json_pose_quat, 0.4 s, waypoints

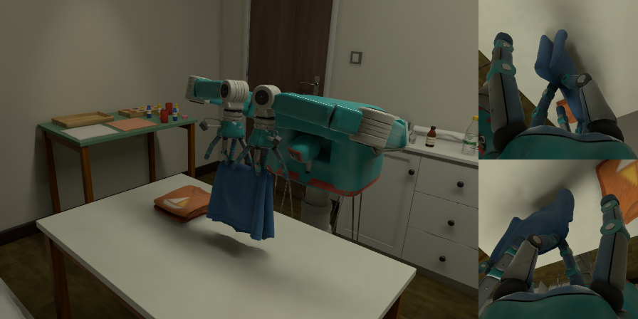R 472 -61 257, 13 3 -99, -94 -30 -13, 0, tips 0 -6 122, 76 0 122, 0 6 126, -76 0 122. L 473 68 258, 12 4 -99, 94 31 12, 1, tips 0 8 122, 79 0 121, 0 -7 124, -85 0 118. Base. Camera 1286 716 655, -70 -63 -33, -68 74 3
{"right": {"position": [0.472, -0.061, 0.257], "rotation": [0.052, -0.806, 0.589, -0.042], "gripper": 0.000, "thumb": [0.000, -0.006, 0.122], "index": [0.076, 0.000, 0.122], "middle": [0.000, 0.006, 0.126], "ring": [-0.076, 0.000, 0.122]}, "left": {"position": [0.473, 0.068, 0.258], "rotation": [0.034, 0.584, 0.809, 0.052], "gripper": 0.001, "thumb": [0.000, 0.008, 0.122], "index": [0.079, 0.000, 0.121], "middle": [0.000, -0.007, 0.124], "ring": [-0.085, 0.000, 0.118]}, "base": [0.000, 0.000, 0.000]}

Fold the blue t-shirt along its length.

{"right": {"position": [0.529, -0.056, 0.256], "rotation": [0.088, -0.805, 0.583, -0.069], "thumb": [0.000, 0.010, 0.113], "index": [0.075, 0.000, 0.122], "middle": [0.000, -0.023, 0.107]}, "left": {"position": [0.529, 0.075, 0.255], "rotation": [0.061, 0.580, 0.807, 0.089], "gripper": 0.000, "thumb": [0.000, -0.007, 0.113], "middle": [0.000, 0.018, 0.106], "ring": [-0.084, 0.000, 0.118]}, "base": [0.000, 0.000, -0.001]}
